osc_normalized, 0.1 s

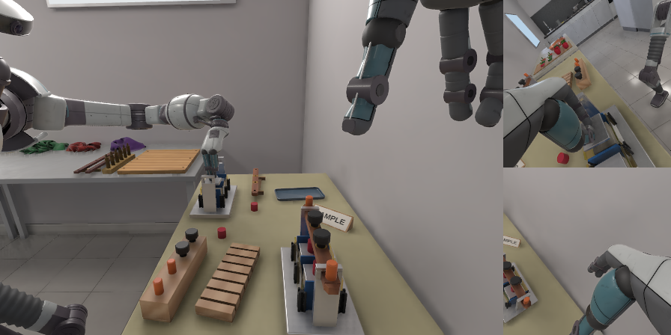R 679 -611 430, 0 0 -100, 100 0 0, 119, tips 21 -14 152, 30 130 154, 6 130 155. L 644 106 128, -1 -3 -100, 42 91 -3, 0, tips 21 -45 153, 25 -72 154, 9 -55 79. Base. Camera 446 -784 461, 35 88 -32, 93 -37 -2

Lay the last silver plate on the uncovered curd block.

[0.000, 0.000, 0.000, 0.000, 0.000, 0.000, -1.00, 0.000, 0.000, 0.000, 0.000, 0.000, 0.000, 0.000, 0.000, 0.000, 0.005, 0.002, -0.033, 0.000, 0.000, 0.000, 0.99, 0.000, 0.000, 0.000, 0.000, 0.000, 0.000, 0.000, 0.000, 0.000, 0.000, 0.000, 0.000]
